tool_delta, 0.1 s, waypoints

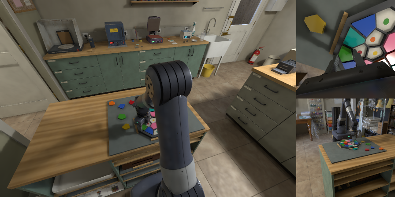R -33 639 441, 0 100 0, 53 0 85, 47. Base. Camera 1532, 0 66 75, 100 0 0

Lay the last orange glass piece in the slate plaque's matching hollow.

R501500492500500501511 B500500500
